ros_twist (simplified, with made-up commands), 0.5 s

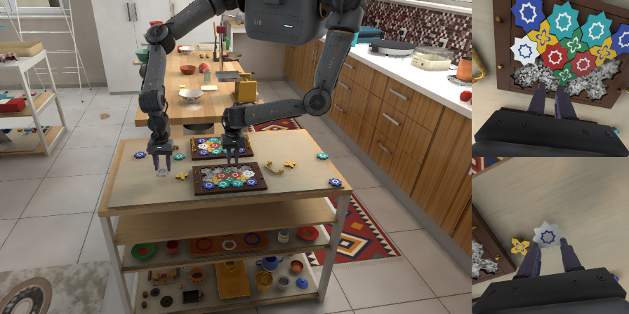R 481 -256 65, 1 0 -100, 57 -82 1, 39. L 265 -57 65, 0 0 -100, 72 -69 0, 22. Base. Camera 1217 621 785, -70 -49 -51, -58 81 2

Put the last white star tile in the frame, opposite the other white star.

right_twist: {linear: {x: -0.167, y: 0.214, z: 0.003}, angular: {x: 0.00, y: 0.00, z: 0.27}}
right_gripper: {position: 0.034}
left_twist: {linear: {x: -0.200, y: 0.158, z: 0.004}, angular: {x: -0.01, y: -0.01, z: 0.11}}
left_gripper: {position: 0.028}
cmd_vel: {linear: {x: 0.000, y: 0.000}, angular: {z: 0.000}}
